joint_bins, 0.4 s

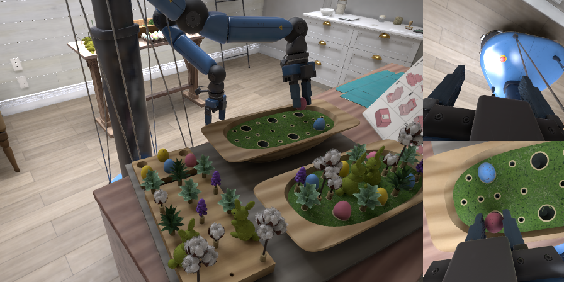R joints -44 42 47 -24 -82 74, 583 148 927, 37 -20 -91, -47 -88 1, 32. L joints 2 -29 92 0 -62 -2, 198 221 681, 0 0 -100, 0 -100 0, 94. Torso joints 755. Base. Camera 826 -700 1339, -47 68 -57, 81 59 2

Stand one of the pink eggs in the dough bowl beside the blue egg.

128 130 122 128 132 130 81 129 128 128 128 128 127 255 128 128 128 128
